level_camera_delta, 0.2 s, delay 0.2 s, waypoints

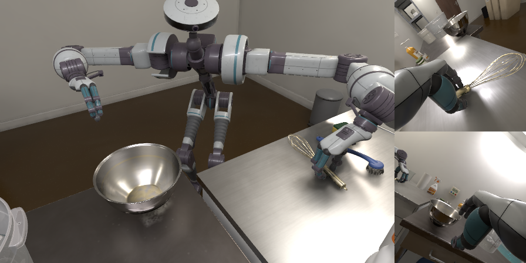R -383 462 814, 31 78 -54, 38 -63 -68, 69, tips 21 13 153, 30 103 155, 6 103 154. L 406 595 638, 0 100 0, 93 0 37, 35, tips 22 -30 153, 30 -85 155, 6 -87 154. Camera 616, -2 56 83, 100 4 0

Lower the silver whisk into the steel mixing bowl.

R501500500499500499501t500500500i500500500m500500500 L500503500501499500490t500492499i500506499m500504500
